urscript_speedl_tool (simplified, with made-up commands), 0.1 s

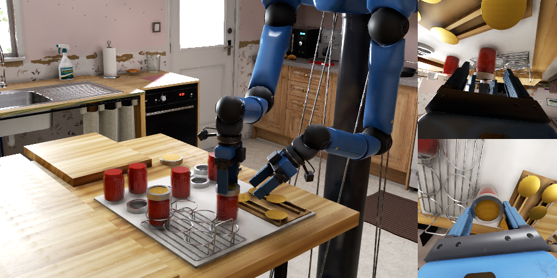R 62 550 1312, 0 100 0, 40 0 92, 68. L 146 561 1317, -73 68 -5, 6 0 -100, 77. Base. Camera 669, 0 30 95, 100 -1 0

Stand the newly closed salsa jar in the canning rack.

right: speedl(in_tool([0.000, 0.000, 0.000, 0.00, 0.00, 2.12]), a=5)
right: rq_move(93)
left: speedl(in_tool([0.000, 0.000, 0.000, 0.00, 0.00, 0.00]), a=5)
left: rq_move(47)
set_base([0.000, 0.000, 0.00])
